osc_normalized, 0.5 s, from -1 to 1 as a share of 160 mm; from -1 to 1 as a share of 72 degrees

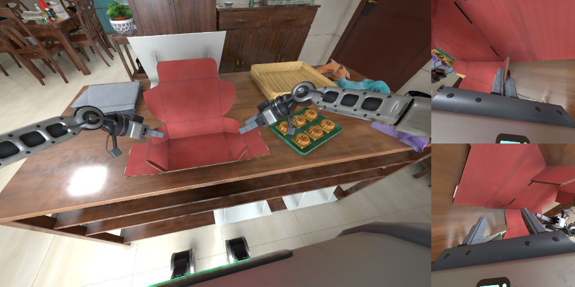R 487 -209 59, 25 67 -70, -75 59 29, 75. L 523 117 44, 27 -65 -71, 71 63 -31, 2. Base. Head -12 50. Camera 115 -16 439, 63 -13 -77, -20 -98 0

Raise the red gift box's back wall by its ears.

[-0.176, -0.123, -0.103, -0.183, -0.131, 0.394, -1.00, 0.000, 0.000, 0.000, 0.000, 0.000, 0.000, 0.99, 0.000, 0.000, 0.000, 0.000, 0.000]
